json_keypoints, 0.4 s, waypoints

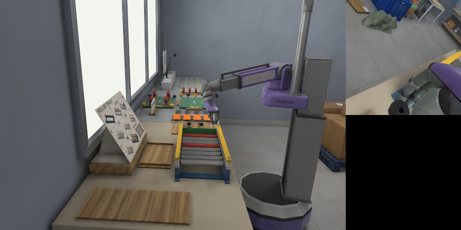R 444 407 97, 1 0 -100, -65 76 0, 24, tips 16 28 121, 24 67 123, 5 66 122, -8 28 67, -17 30 58. Base. Camera 208 2024 633, 29 -91 -29, -95 -31 1
{"arm": {"points": [443.1, 406.9, 216.7, 458.2, 390.6, 96.8, 430.0, 423.8, 96.7], "thumb": [15.6, 28.0, 121.2], "index": [23.8, 66.9, 122.7], "middle": [5.4, 66.1, 122.4], "ring": [-8.0, 28.3, 67.1], "little": [-16.7, 30.2, 58.1]}, "base": [0.0, 0.0, 0.000]}

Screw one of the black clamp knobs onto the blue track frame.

{"arm": {"points": [415.3, 472.5, 261.5, 428.3, 468.9, 141.4, 400.9, 476.9, 141.6], "thumb": [17.2, 44.5, 115.5], "index": [22.5, 58.4, 120.8], "middle": [5.4, 57.6, 119.4], "ring": [-7.9, 28.6, 63.3], "little": [-15.6, 31.0, 57.5]}, "base": [-0.1, -0.2, 0.000]}
